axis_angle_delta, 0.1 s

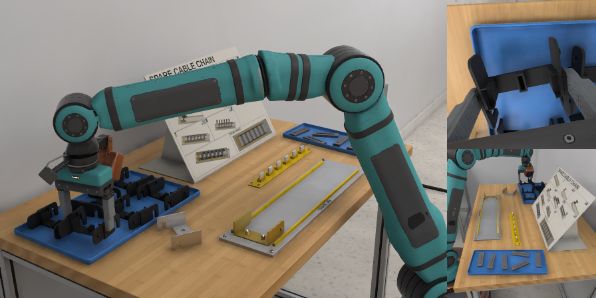R 496 670 909, 0 0 -100, 91 42 0, 93. Camera -521 1189 1504, 70 -61 -37, -67 -75 -2

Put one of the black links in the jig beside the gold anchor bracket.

position: -2.0 -3.1 2.6; rotation: -0.01 0.01 1.00 10.5; gripper: 8.3
